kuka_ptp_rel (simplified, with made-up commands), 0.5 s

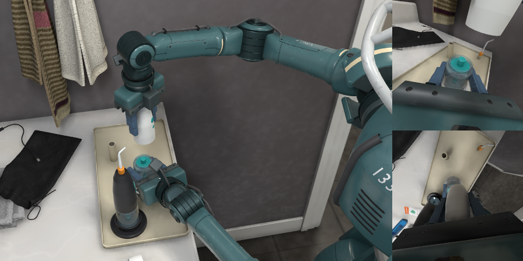R joints 78 41 -65 79 78 -105 -107, 541 -274 188, 0 -1 -100, -63 -78 1, 49. L joints 36 -14 -51 57 -149 19 -13, 548 -252 57, 56 -77 -30, -81 -58 -1, 51. Torso joints 408. Base. Camera 402 564 1012, 1 -70 -71, -100 -3 1

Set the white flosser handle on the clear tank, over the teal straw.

R: PTP_REL {A1 -3.24, A2 -2.09, A3 -2.24, A4 0.67, A5 -1.59, A6 4.53, A7 -21.33}
R: GRIP(45.9)
L: PTP_REL {A1 -0.03, A2 -0.01, A3 0.02, A4 0.03, A5 -0.06, A6 0.01, A7 0.01}
L: GRIP(45.1)
